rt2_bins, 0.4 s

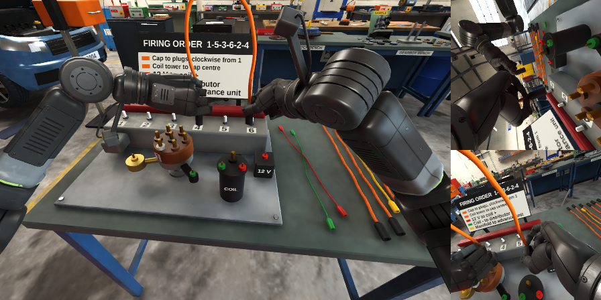R 558 -45 243, 37 69 -62, 88 -47 -1, 0, tips 18 41 106, 20 59 106, 7 45 63, -10 43 56, -22 42 51. L 593 56 232, 80 -41 -44, 45 89 -1, 0, tips 18 -37 106, 19 -53 108, 7 -45 62, -10 -43 56, -22 -42 51. Base. Head 0 30. Camera 175 0 444, 76 0 -65, 0 -100 0

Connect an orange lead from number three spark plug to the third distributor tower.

0 128 128 128 128 128 128 255 128 128 128 128 128 128 128 128 128 128 128 128 128 128 128 128 128 128 128 128 128 255 128 128 128 128 128 128 128 128 128 128 128 128 128 128 128 128 143 124 128 128
